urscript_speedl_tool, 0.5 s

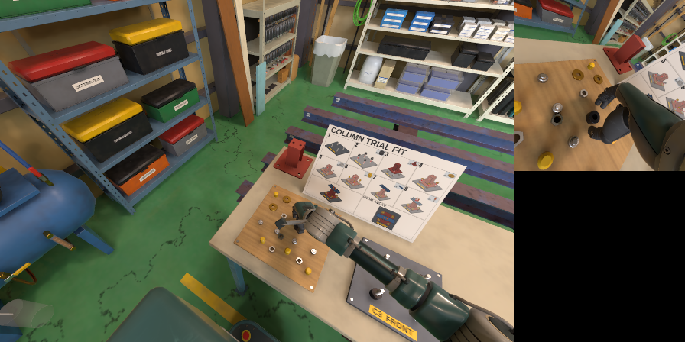R 148 660 336, 0 100 0, -1 0 100, 45, tips 15 17 124, 24 76 125, 7 77 125, -10 40 66, -21 39 60. Base. Head 32 48. Camera 1560, 0 75 67, 100 0 0

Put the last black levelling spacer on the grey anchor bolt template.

speedl(in_tool([0.000, 0.000, 0.032, 0.00, 0.00, 0.00]), a=5)
rq_move(137)
set_thumb([0.000, 0.000, 0.000])
set_index([0.000, 0.000, 0.000])
set_middle([0.000, 0.000, 0.000])
set_ring([0.000, 0.000, 0.000])
set_little([0.000, 0.000, 0.000])
set_base([0.000, 0.000, 0.000])
set_head([0.00, 0.00])
